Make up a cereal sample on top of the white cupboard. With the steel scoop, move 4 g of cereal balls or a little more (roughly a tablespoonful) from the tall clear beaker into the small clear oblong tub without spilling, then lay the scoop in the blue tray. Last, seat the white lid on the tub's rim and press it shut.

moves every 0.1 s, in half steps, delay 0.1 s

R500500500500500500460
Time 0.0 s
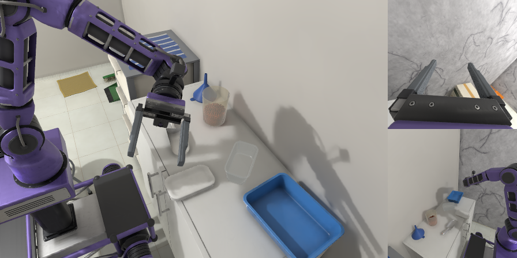C544 R484594328497509400404473500080e408546395

R501508509502496499460
R505522524506490498460
R503540545508488497471
R498554566509490496500
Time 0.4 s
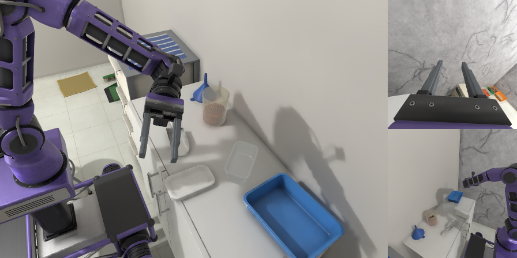C544 R485598333503513401403475494033e407546395

R492564578510492497500
R489566583510494497500
R490566584510496497500
R490564584510496497500
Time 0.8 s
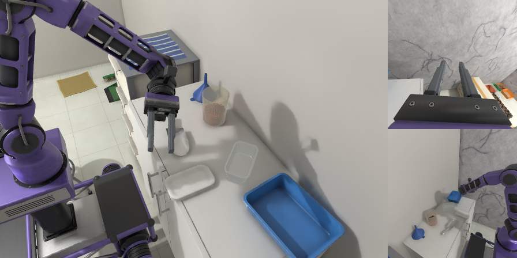C544 R483612351509520402403478487033e408547400

R490564584512496499500
R488564585512496499500
R490566584513498498500
R491564586512498496500
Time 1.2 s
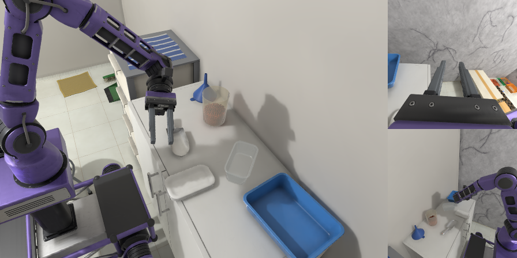C544 R480626369512527405403480483033e411550408

R491564586512498496500
R491564586513498498500
R493564585515496497500
R492566588515496497500
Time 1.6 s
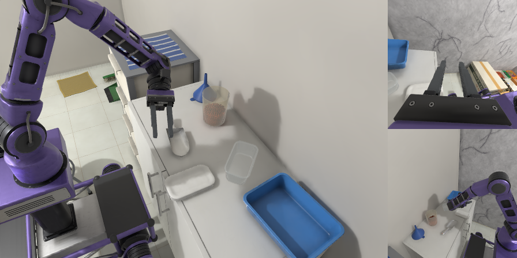C544 R478642390515537408403485478033e414555417

R492564588515498497500
R495564588518498497500
R495564585518496497500
R497566587519496496500
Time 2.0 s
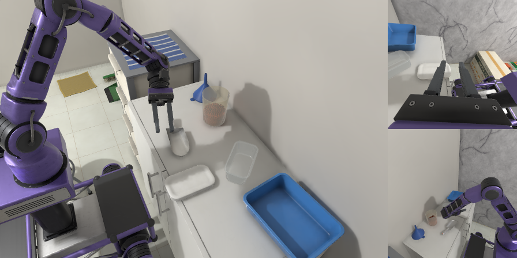C544 R477654407517546413404490476033e416562426

R496566590521498495500
R497566587521498495500
R500564584521496495500
R501564583524496495500
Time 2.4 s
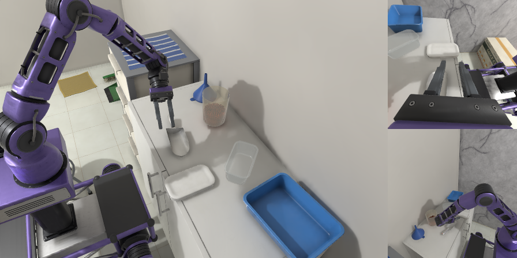C544 R476670428522559422404499472033e418569434

R501554569522498493500
R501540552518498494500
R501524532510498497500
R501510512506498501500
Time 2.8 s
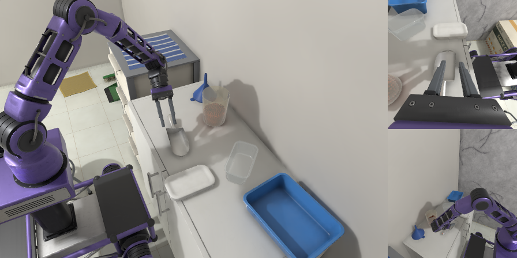C544 R476677438524566429404504472033e419572437

hold
hold
R500502503
R502512513503500498500
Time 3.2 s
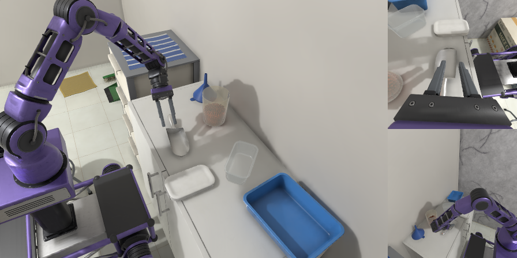C544 R476678438524567430404504471033e419572437

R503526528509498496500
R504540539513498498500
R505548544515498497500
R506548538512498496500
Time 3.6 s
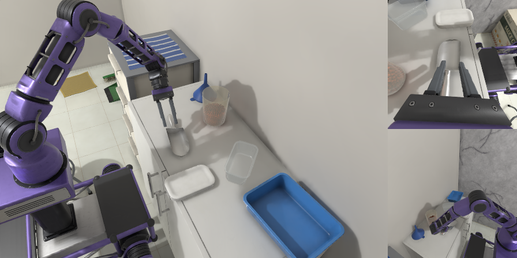C544 R477687446527573437405510471033e420576440

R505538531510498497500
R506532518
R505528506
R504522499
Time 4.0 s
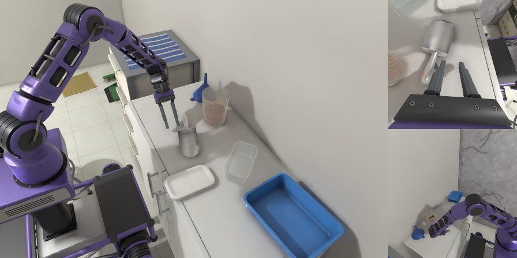C544 R478693450528574439405511471033e422581443

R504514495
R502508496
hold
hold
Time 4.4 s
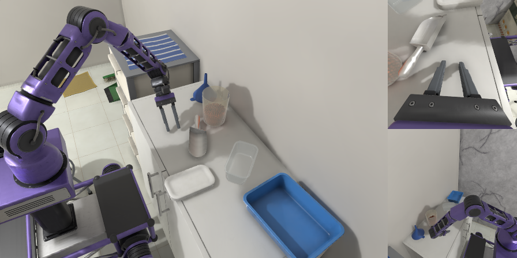C544 R479695449528574439405511471033e423582443

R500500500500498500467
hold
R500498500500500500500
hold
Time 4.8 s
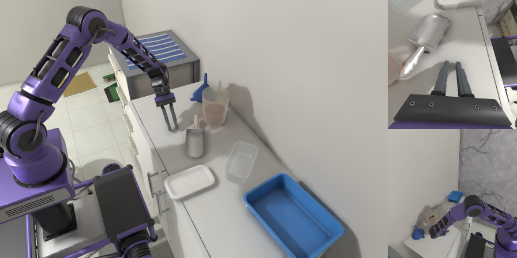C544 R479695449528575440405511470003e423582443

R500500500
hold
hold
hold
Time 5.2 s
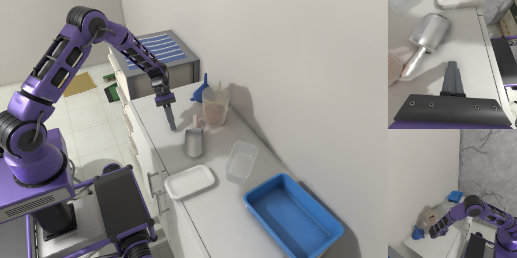C544 R479695449528575440405511470000e423582443

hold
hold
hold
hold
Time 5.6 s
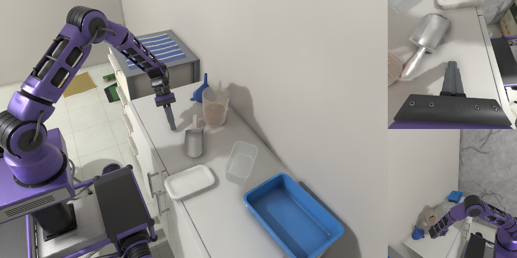C544 R479695449528575440405511470000e423582443

R500482510500502497533
R505462521501506492500
R527452537504510485500
R554456543505514484500
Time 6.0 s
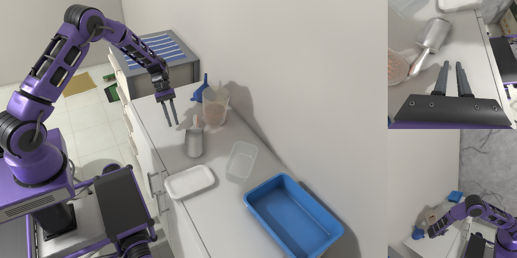C544 R481689454530574439405518474032e421581443

R575470522507516482500
R584490496508514484500
R568514478508510487500
R543536471506506491500
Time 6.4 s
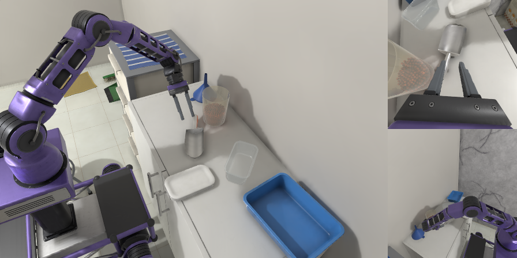C544 R497686455532573440405529486033e427586443

R523538473
R513530481
R506522488
R504518492
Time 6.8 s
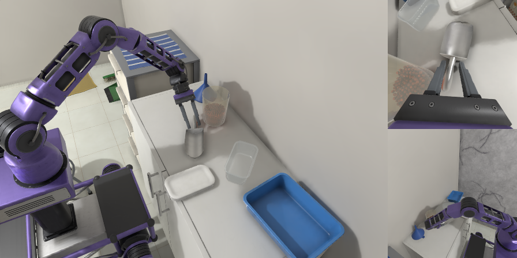C544 R500693450533573441406531487033e429589444

hold
R502502499
R500500500500502500467
R500500500
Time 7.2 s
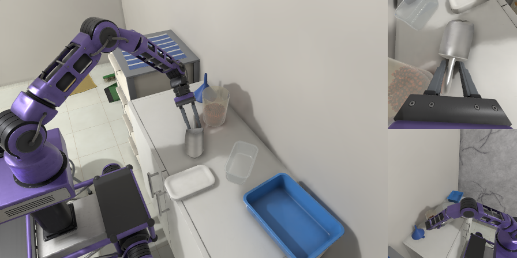C544 R501694449532573440406531487032e430590444

hold
hold
hold
hold
R498478501
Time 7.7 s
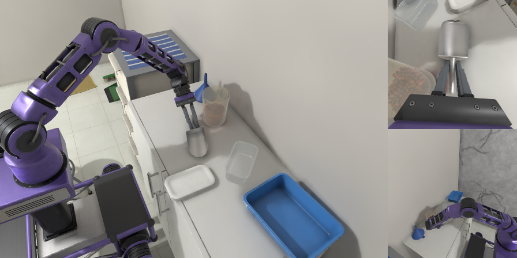C544 R501694450532573440406531488017e430590444

R497454502503498500500
R491428509508490504500
R485412516513484511500
R479402525515480514500
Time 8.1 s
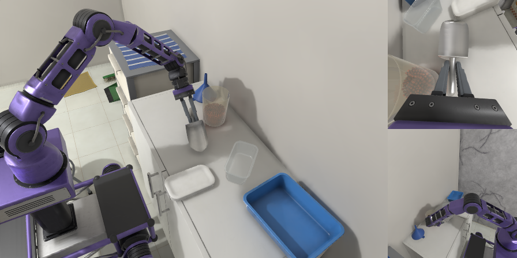C544 R498678452533579449406528482017e426578437

R477404537516480515500
R480408547515480514500
R488416551514482512500
R495436544510486510500
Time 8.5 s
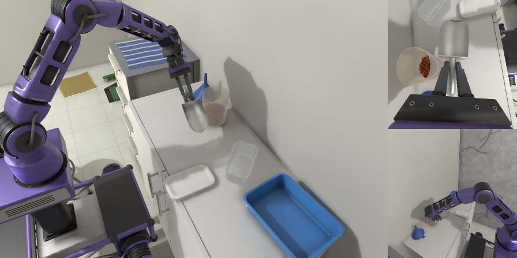C544 R495661461532587462407522472017e421566427

R499458533506490508500
R500478517504496505500
hold
hold
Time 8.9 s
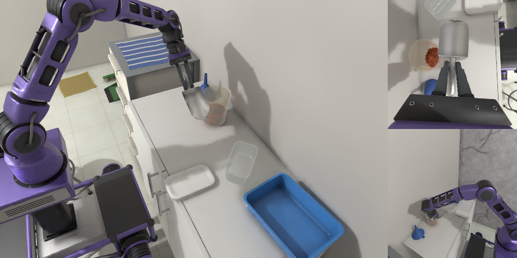C544 R495655465530589466407519469017e422565426

hold
R502482516501494502500
R506462535506490505500
R510444555509486509500
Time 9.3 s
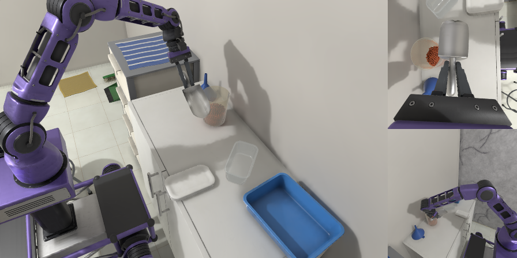C544 R495651469529591469408518465017e422565426

R517436567509482513500
R524436574512478516500
R532448574513476518500
R526472563513474518500
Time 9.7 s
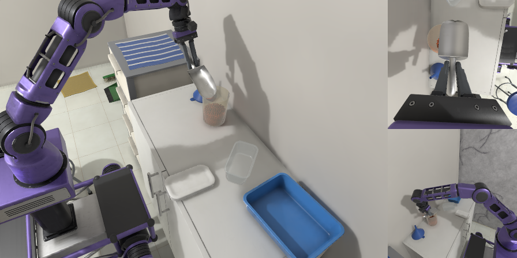C544 R500638484522596481413511453017e429573429

R519496546514474519500
R511506522517478520500
R510512503521484522500
R510506490525492521500
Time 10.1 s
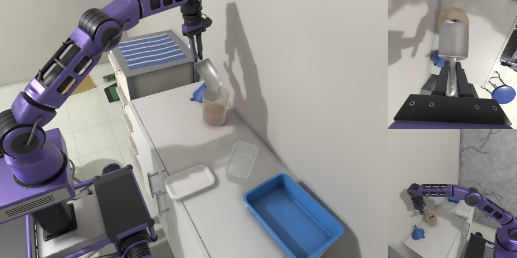C544 R503639490509600496420505440017e437580428

R514500482528498522500
R517494480529500523500
R517496480528500524500
R517504480528500524500
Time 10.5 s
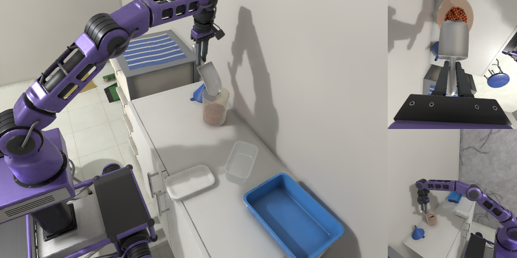C544 R507638486489597520420503440017e445580418

R516510478528500524500
R519520479527500523500
R516526481524500519500
R517528480523500521500
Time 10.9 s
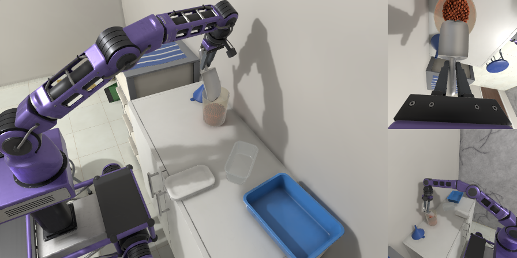C544 R510643482474589538419502441017e453586409

R518532477523500521500
R519546479519500516500
R516554481511500509500
R511550487496500498500
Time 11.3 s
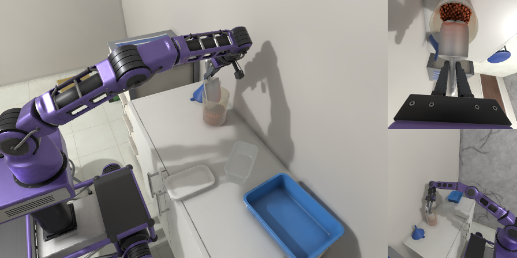C544 R514651478465581548419500441017e460595403

R504538495482500486500
R498520501477500479500
R496506505475500479500
R493492508473500477500
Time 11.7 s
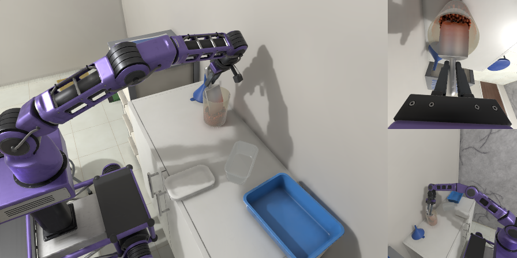C544 R514656478478592533420502441017e456590407

R486482515475498479500
R481474519475498479500
R479474523476498481500
R476474525477496479500
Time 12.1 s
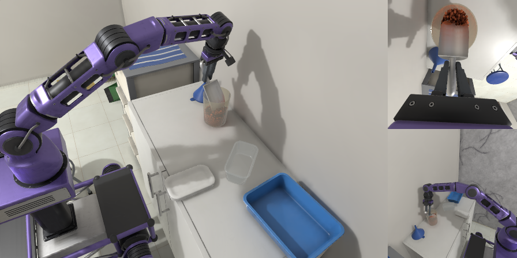C544 R510651482492599515421503439017e448582415

R475478523477496479500
R477484522477496479500
R477492519476494478500
R477498519476494478500
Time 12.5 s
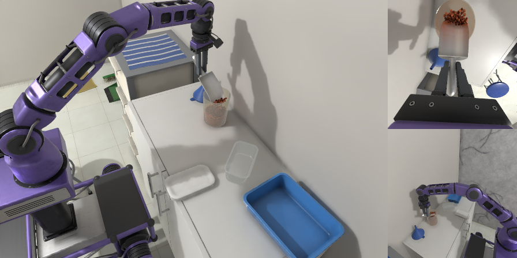C544 R505649486506600500424505435017e439578424

R477500517477494479500
R479504513477494479500
R481508511477494479500
R483510507478494477500
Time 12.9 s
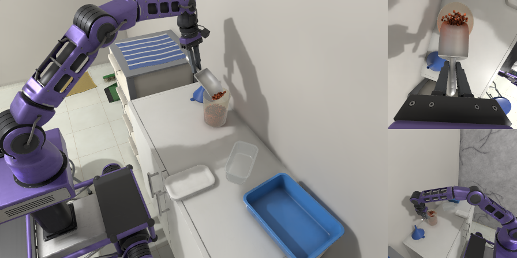C544 R500650489524595482428505431017e432577431

R485512506478494477500
R485510506479494478500
R488514504479494478500
R490516500478494477500
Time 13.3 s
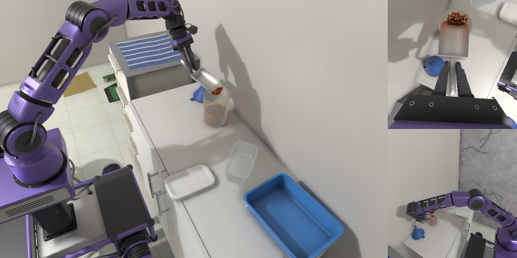C544 R498652490539587471432506427017e424577438

R492518499478494477500
R495520496479496475500
R496520495479496475500
R495518496481496477500
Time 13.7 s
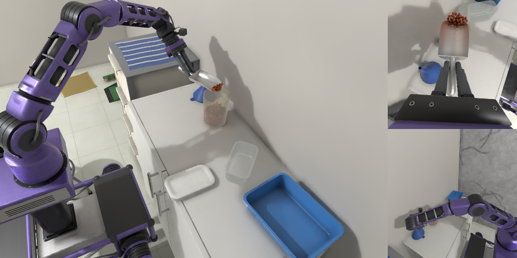C544 R496657489555573460436506424017e418580444

R495520496481496477500
R496518498479496475500
R496520498479496475500
R497516500482496476500
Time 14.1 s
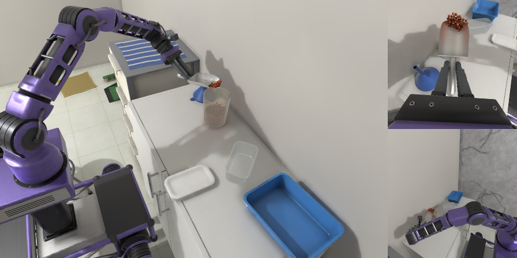C544 R496661489569553451440505420017e413586451

R497512500485496479500
R497508500492498489500
hold
hold
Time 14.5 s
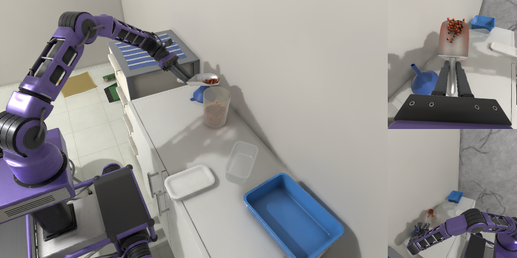C544 R495663488573546450441506419017e410589455

hold
hold
hold
hold
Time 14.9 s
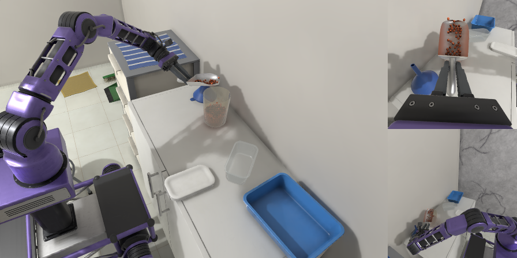C544 R495663488573546450441506419017e410589455

hold
R500500500499500498500
hold
hold
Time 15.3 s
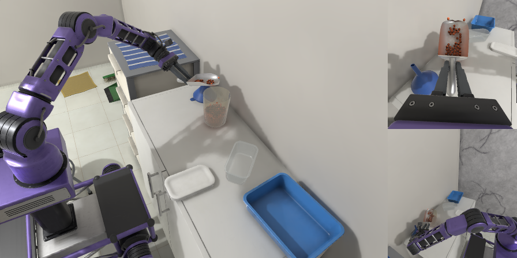C544 R495663488574545450441506419017e410590455

hold
hold
hold
hold
